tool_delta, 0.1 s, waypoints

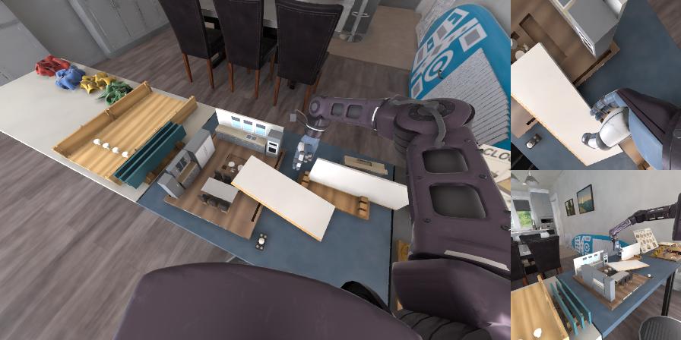R 146 496 327, -29 48 -83, 9 87 48, 30, tips 12 18 105, 20 61 105, 5 61 105, -8 34 56, -18 33 50. Base. Head 10 58. Camera 627, 0 85 53, 100 0 0

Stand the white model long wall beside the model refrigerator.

R498531517499500500499t500500500r500500499l500500500 B500500500 E499500
